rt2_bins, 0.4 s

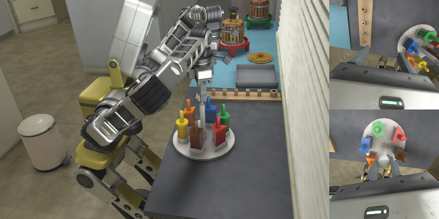R 329 18 200, 0 -1 -100, 46 -89 0, 31. L 316 228 209, 0 -1 -100, 11 -99 1, 80. Base. Camera 586 -871 765, -34 76 -55, 93 35 -10

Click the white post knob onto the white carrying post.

0 128 128 116 129 127 129 207 128 128 128 128 128 128 69 128 128 128
